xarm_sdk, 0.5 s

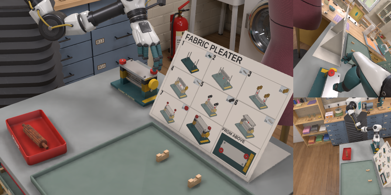R 522 -429 149, 0 1 -100, 39 -92 -1, 79, tips 15 0 124, 23 94 125, 6 94 125, -10 40 65, -22 39 59. Base. Camera 434 -1702 786, 5 85 -52, 100 -6 0
arm.set_servo_cartesian([522.3, -429.3, 148.7, -179.7, 0.0, 23.1])
arm.set_gripper_position(702)
arm.move_thumb(14.9, -0.3, 124.1)
arm.move_index(23.4, 94.1, 125.2)
arm.move_middle(6.0, 93.8, 125.3)
arm.move_ring(-10.1, 40.2, 65.0)
arm.move_little(-21.6, 39.0, 59.3)
base.move(0.0, 0.0, 0.0)

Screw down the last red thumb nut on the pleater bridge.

arm.set_servo_cartesian([498.8, -459.5, 183.4, -180.0, -0.1, 74.9])
arm.set_gripper_position(710)
arm.move_thumb(15.0, -0.9, 124.0)
arm.move_index(23.4, 94.5, 125.1)
arm.move_middle(6.0, 94.3, 125.3)
arm.move_ring(-10.1, 40.3, 66.1)
arm.move_little(-21.4, 39.0, 59.5)
